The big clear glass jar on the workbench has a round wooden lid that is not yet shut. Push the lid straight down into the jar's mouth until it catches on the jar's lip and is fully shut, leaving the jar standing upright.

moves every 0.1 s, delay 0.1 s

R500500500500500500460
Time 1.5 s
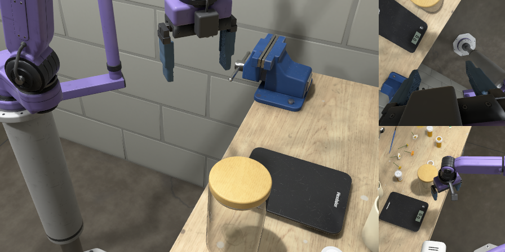C541 R504600397500600500406500466094e439537412

R502501493500500500460
R507502483500500500460
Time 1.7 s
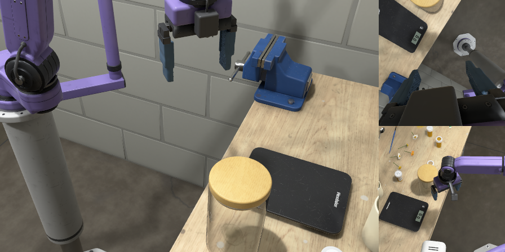C541 R504600397500600500406500466094e439537412

R511504473500500500460
R514506465500500500460
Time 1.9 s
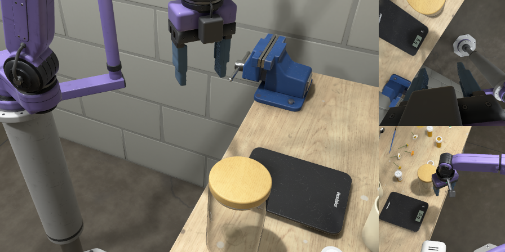C541 R506601392500600500406500466054e441537411

R515507460500500500460
R516508460500500500478
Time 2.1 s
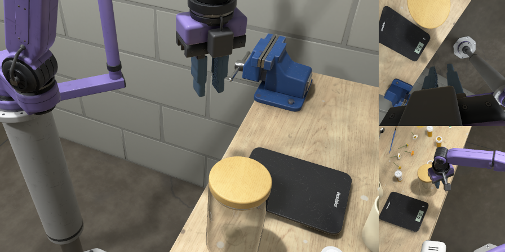C541 R510602384499600500406500466012e445539408

R516510461
R516512461
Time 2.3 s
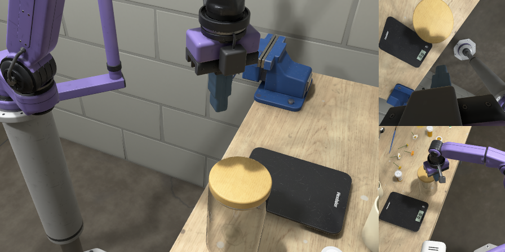C541 R513603377499600501406500466000e451541403

R515513464499500499500
R512514469
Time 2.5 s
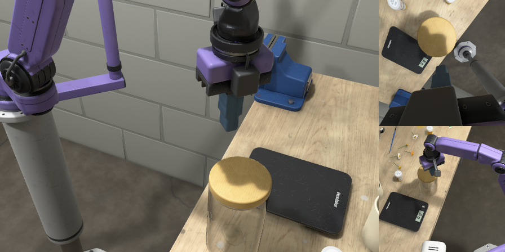C541 R517607366499600501406500466000e456545398

R509513476
R507512483
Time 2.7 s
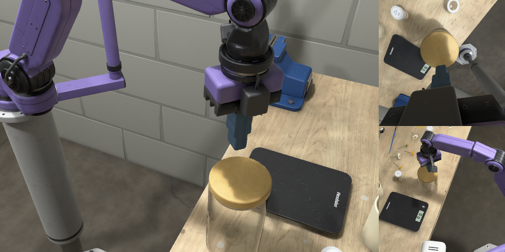C541 R519610360500600500406500466000e460548394

R504509491
hold
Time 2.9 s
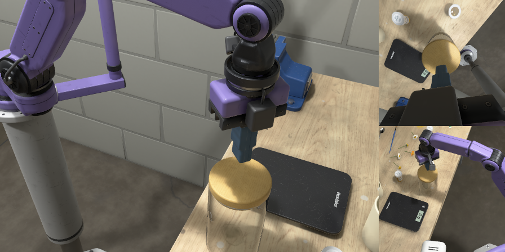C541 R521612357500600500406500466000e462551391

hold
R501502500
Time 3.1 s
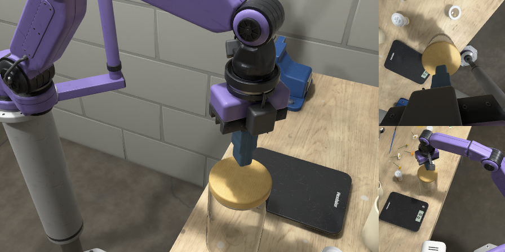C541 R521613356500600500406500466000e463551391

R501511499
R501520499
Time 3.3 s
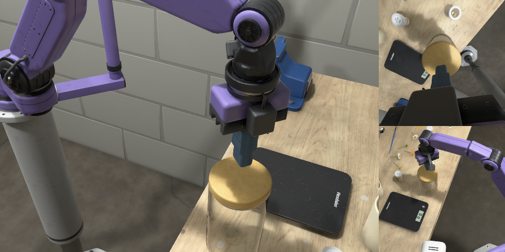C541 R521614356500600500406500466000e463551391

R500521500
R500517500
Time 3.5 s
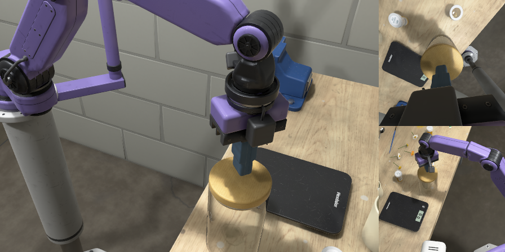C541 R521619356500600500406500466000e463552390

R500512500
R500509500
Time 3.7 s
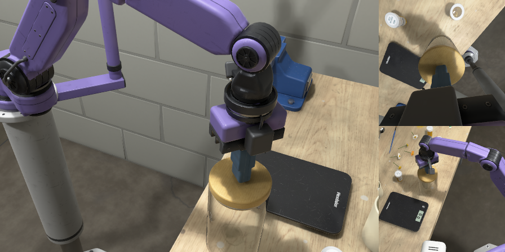C541 R521622356500600500406500466000e464552390

R500507500
R500506500
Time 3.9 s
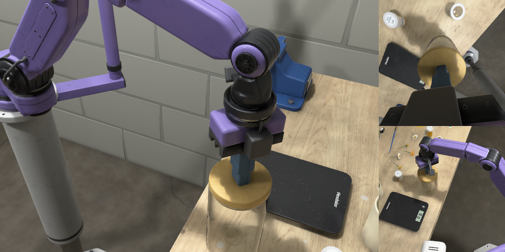C541 R521623356500600500406500466000e464553390

R500508500
R500509500
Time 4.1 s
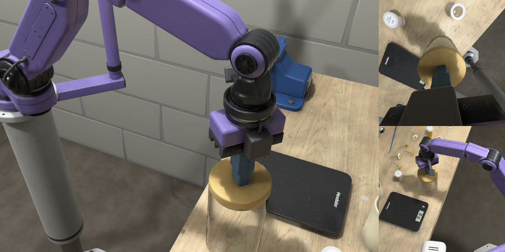C541 R521624356501600500406500466000e464553389

R500510500
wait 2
R500499500
R500487501500500500540
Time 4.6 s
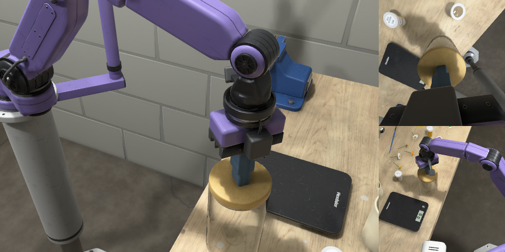C541 R521624356500600500406500466000e464553389

R497469503500500500540
R493459505500500500540
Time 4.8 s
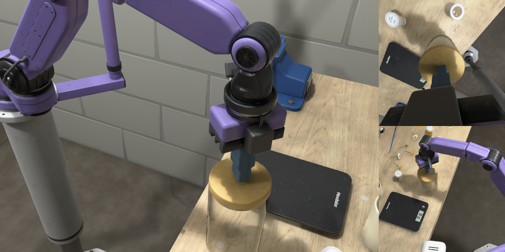C541 R521621356500600500406500466000e464552390

R484458511500500500540
R476462516500500500540
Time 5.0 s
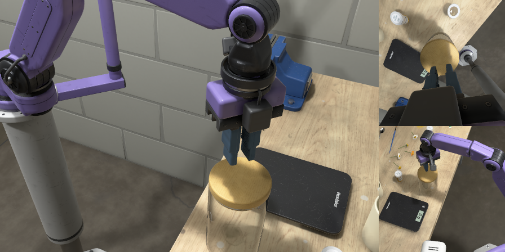C541 R519610358500600500406500466034e461550391

R476472517500500500540
R480483514500500500535
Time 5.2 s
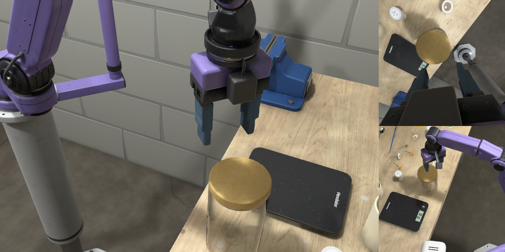C541 R513602362501600500406500466073e456546395

R489493508
R496498503
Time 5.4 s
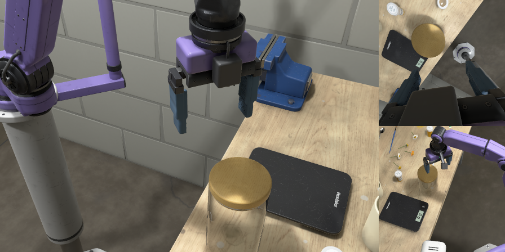C541 R509599364501600500406501466093e451543398

hold
hold
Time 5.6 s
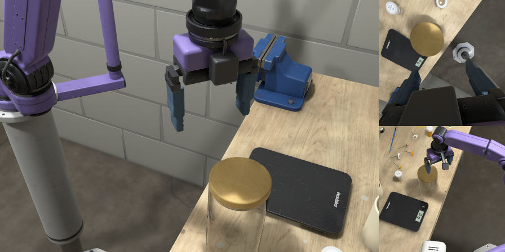C541 R509599365501600500406500466093e450542398

hold
hold
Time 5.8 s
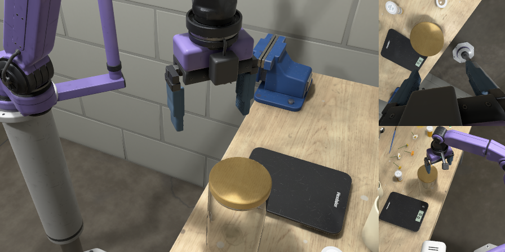C541 R509599365500600500406500466093e450542398

hold
hold
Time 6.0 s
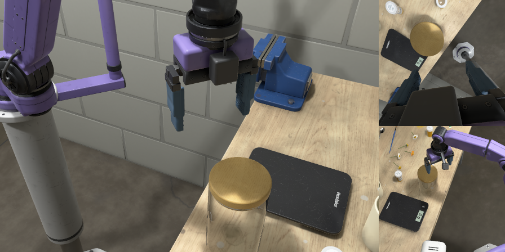C541 R509599365500600500406500466093e450542398

hold
hold
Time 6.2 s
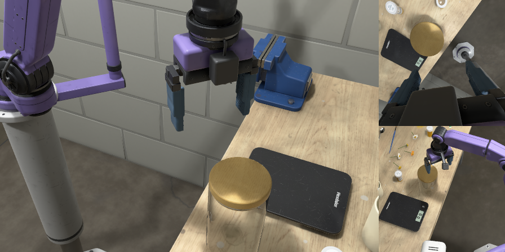C541 R509599365500600500406500466093e450542398

hold
hold
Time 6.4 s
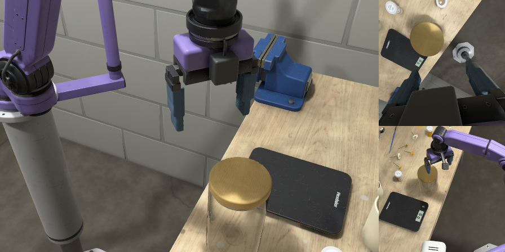C541 R509599365500600500406500466093e450542398

done
